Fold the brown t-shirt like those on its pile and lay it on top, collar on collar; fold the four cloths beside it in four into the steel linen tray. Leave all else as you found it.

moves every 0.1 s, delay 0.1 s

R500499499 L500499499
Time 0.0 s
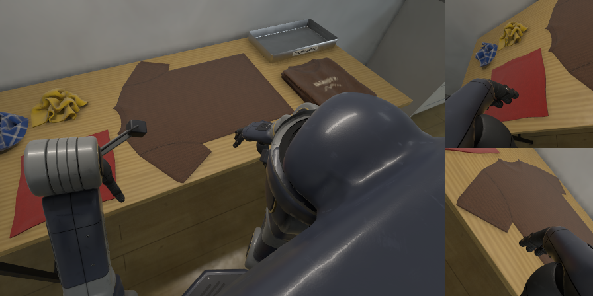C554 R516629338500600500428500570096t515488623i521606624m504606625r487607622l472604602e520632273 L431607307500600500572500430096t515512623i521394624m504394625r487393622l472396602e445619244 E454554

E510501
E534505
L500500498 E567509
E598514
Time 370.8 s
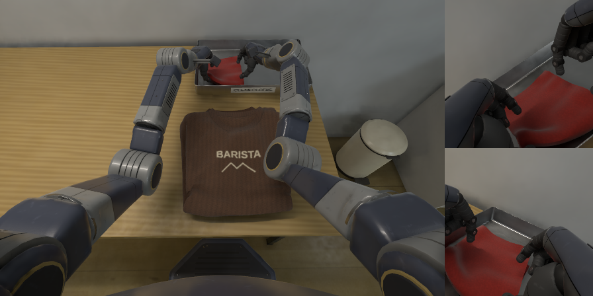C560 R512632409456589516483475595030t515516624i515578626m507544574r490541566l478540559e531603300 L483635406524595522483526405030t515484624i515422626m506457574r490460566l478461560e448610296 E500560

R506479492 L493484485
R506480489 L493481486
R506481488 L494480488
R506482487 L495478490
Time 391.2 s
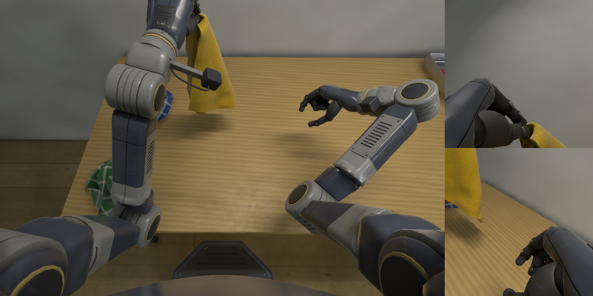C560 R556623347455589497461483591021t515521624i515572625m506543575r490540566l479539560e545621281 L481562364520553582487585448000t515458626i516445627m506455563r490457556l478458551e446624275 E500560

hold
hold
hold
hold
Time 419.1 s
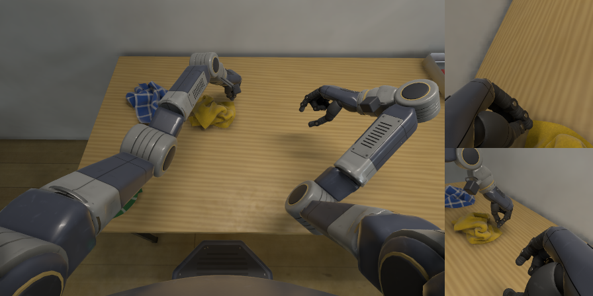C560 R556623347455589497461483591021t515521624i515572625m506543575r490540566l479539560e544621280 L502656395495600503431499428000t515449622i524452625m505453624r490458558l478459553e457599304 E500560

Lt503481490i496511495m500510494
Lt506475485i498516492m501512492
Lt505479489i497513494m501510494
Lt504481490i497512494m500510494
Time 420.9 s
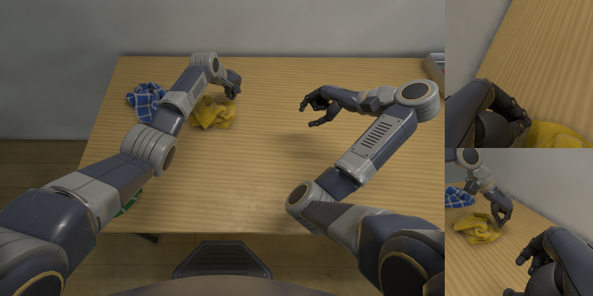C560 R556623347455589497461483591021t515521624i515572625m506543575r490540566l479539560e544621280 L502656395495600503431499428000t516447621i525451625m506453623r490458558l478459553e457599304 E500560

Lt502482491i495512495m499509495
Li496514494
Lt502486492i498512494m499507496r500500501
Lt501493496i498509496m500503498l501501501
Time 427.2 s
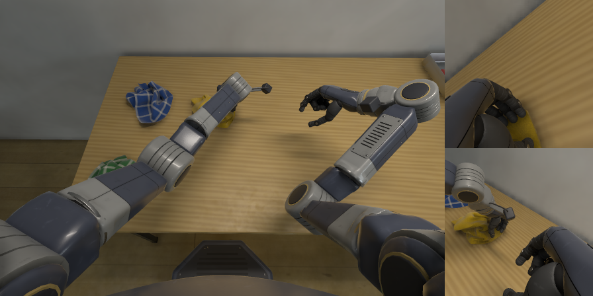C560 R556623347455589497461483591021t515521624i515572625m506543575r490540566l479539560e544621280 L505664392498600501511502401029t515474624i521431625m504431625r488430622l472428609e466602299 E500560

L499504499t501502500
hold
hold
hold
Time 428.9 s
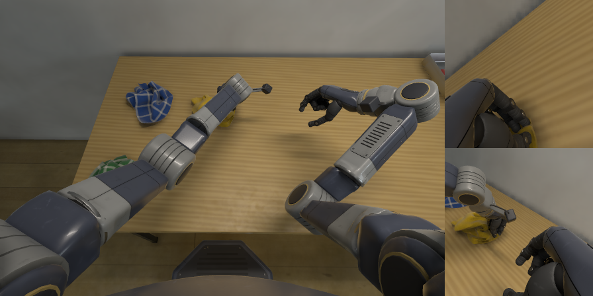C560 R556623347455589497461483591021t515521624i515572625m506543575r490540566l479539560e544621281 L505665392498600502512502401003t515466625i521448626m504448625r487450622l472446609e466601299 E500560

Lt501496499i500504499m500503500l500504500
Lt502481494i499509497m500504498
Lt504467486i498517493m501508495
Lt506457478i497522489m501511494
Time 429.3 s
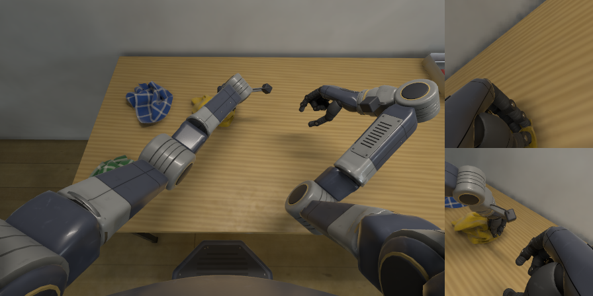C560 R556623347455589497461483591021t515521624i515572625m506543575r490540566l479539560e544621281 L505665393498600502512502401000t514465625i521450626m504450626r487453622l472451609e466601299 E500560

Lm501511494
Li498523489
L498502498
L498499497t506459478
L498494497m499512493
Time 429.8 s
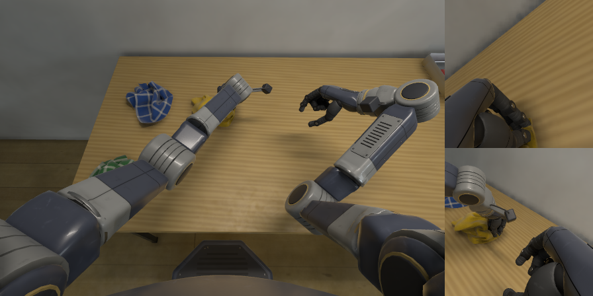C560 R556623347455589497461483591021t515521624i515572625m506543575r490540566l479539560e544621281 L505664392498600502512502401000t515463625i522450626m506450626r487453622l472451609e466602299 E500560

L499488497
L499484497
L499483496
L499485497t507458478i496524488m503512494
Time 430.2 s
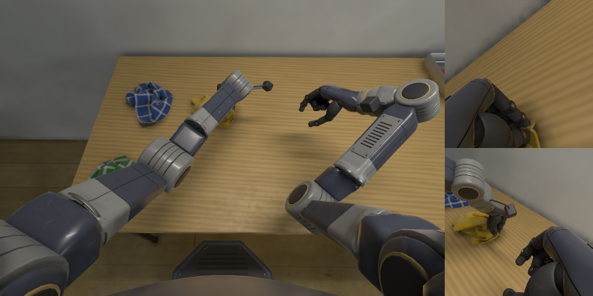C560 R556623347455589497461483591021t515521624i515572625m506543575r490540566l479539560e544621280 L505660391498600501512502401000t514463625i522450626m502451625r487453622l472451609e464604298 E500560

L499489498
L499493499t507458477
L499496499t507458477m503512494
hold
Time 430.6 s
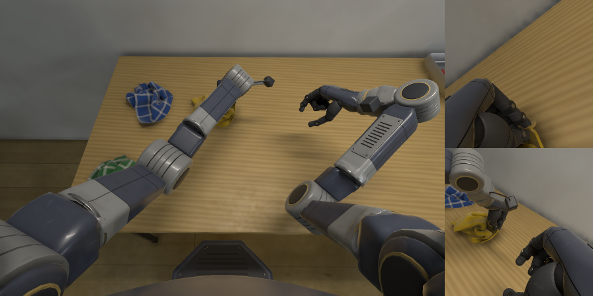C560 R556623347455589497461483591021t515521624i515572625m506543575r490540566l479539560e544621280 L505656391498600501512502401000t514462625i522450626m502451625r487453622l472451609e464604298 E500560

hold
Lm500513493
hold
Lt506458477
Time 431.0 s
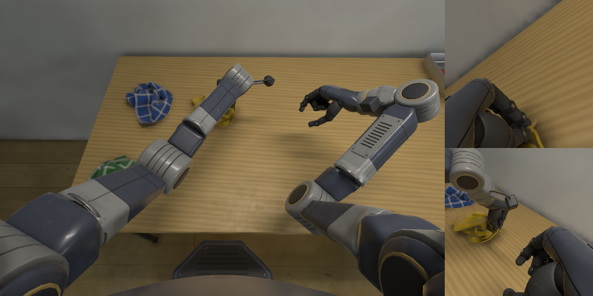C560 R556623347455589497461483591021t515521624i515572625m506543575r490540566l479539560e544621280 L505656391498600501512502401000t515462625i523450626m505451626r487453622l472451609e464604298 E500560

L499500500
hold
hold
hold
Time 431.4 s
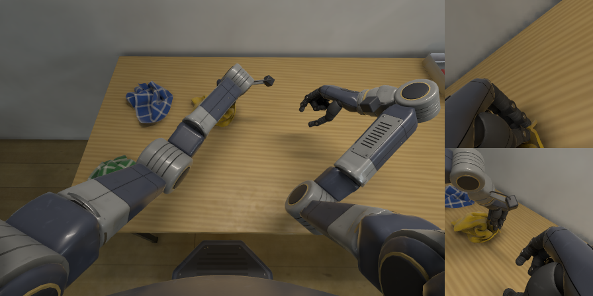C560 R556623347455589497461483591021t515521624i515572625m506543575r490540566l479539560e544621280 L505656391498600501512502401000t514462625i522450626m505451626r487453622l472451609e464603298 E500560

hold
L497494498502500500500
L495488497504501500500
L492481495505502500500
L490476494506503500500
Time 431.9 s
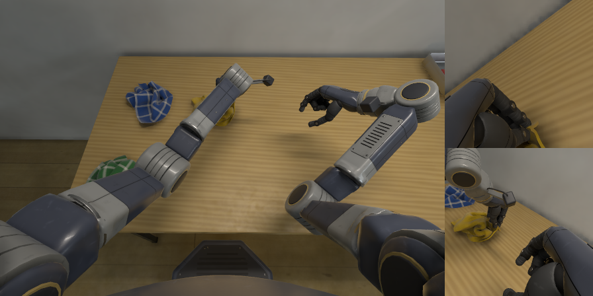C560 R556623347455589497461483591021t515521624i515572625m506543575r490540566l479539560e544621280 L503651390498600506511506401000t514462625i522450626m505451626r487453622l472451609e461607295 E500560

L489472493508504500500
L488470493509504500500
L489469492509504501500
L489468492508504501500
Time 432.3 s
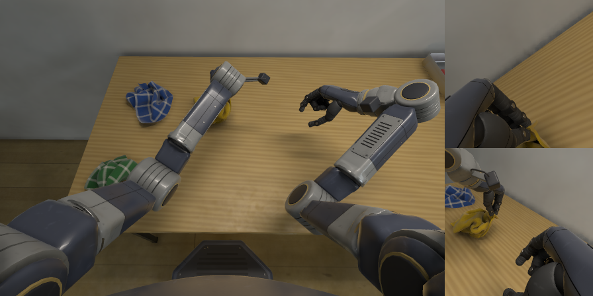C560 R556623347455589497461483591021t515521624i515572625m506543575r490540566l479539560e545621281 L498638388499598519505519402000t514462625i523450626m505451626r487453622l472451609e456614290 E500560

L490468492508503500500
L490469492509503499500
L490469492509504500500
L490468492509504500500
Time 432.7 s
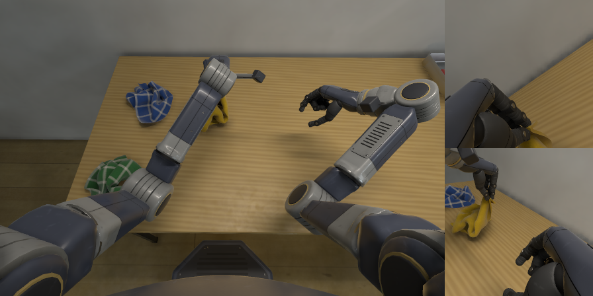C560 R556623347455589497461483591021t515521624i515572625m506543575r490540566l479539560e544621281 L494625386500595532500532405000t515462625i523450626m505451626r487453622l472451609e452617286 E500560

L491468491509503500500
L491468491509503499500
L492469491509503499500
L492469491509503500500e491502498
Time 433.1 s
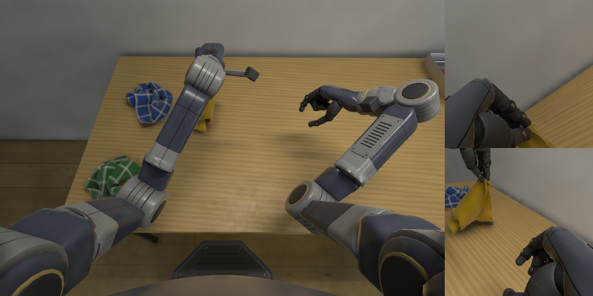C560 R556623347455589497461483591021t515521624i515572625m506543575r490540566l479539560e545621281 L491611383503589545496545411000t515461625i523450626m505451626r487453622l472451609e449620283 E500560

L492469490509503500500
L492468489508504500500
L493468489508504499500
L492469490509503499500
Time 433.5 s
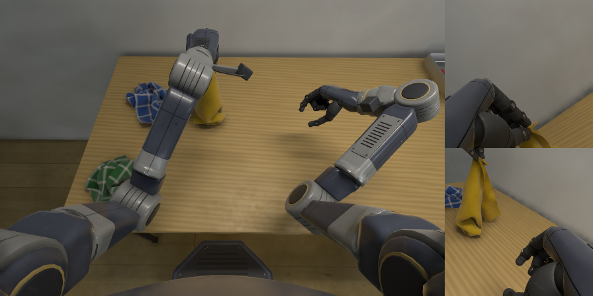C560 R556623347455589497461483591021t515521624i515572625m506543575r490540566l479539560e545621281 L488597379506583555492556417000t515461625i523450626m505451626r487453622l472451609e446621282 E500560

L492469490509503499500
L493469489509503499500
L493469488508503499500
L493469488508502499500
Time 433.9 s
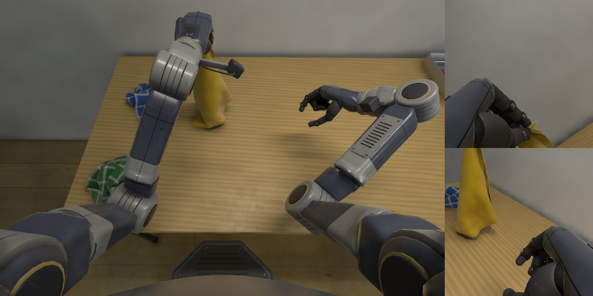C560 R556623347455589497461483591021t515521624i515572625m506543575r490540566l479539560e545621281 L485583375510575565489566426000t515461625i523450626m505451626r487453622l472451609e444621281 E500560

L494469488509502499500
L494469488509503498500
L494472488507503498500
L495475489506502499500
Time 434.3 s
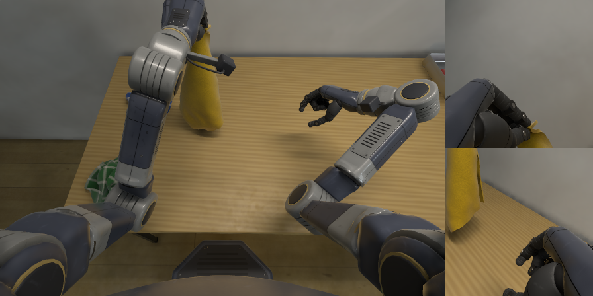C560 R556623347455589497461483591021t515521624i515572625m506543575r490540566l479539560e545621281 L483570371514566574488575435000t515461625i523450626m505450627r487453622l472451609e443620282 E500560

L496480491506501499500
L497486493504501499500
L498493496502501500500
hold
